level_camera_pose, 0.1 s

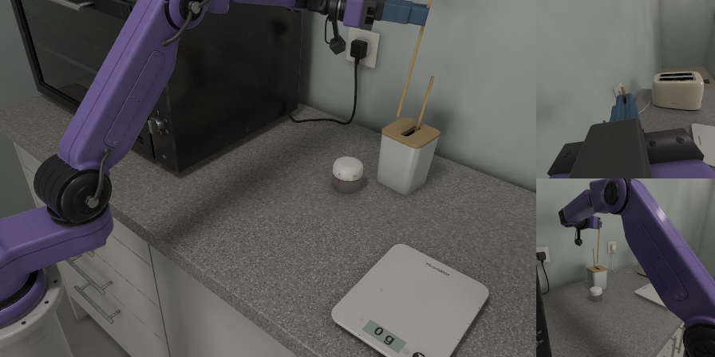R 259 232 812, 96 8 -27, -28 5 -96, 4. Camera 596, 0 58 82, 100 -1 0
R565558453596508473472505404004

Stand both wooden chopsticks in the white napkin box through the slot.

R566560455596498473473504404000
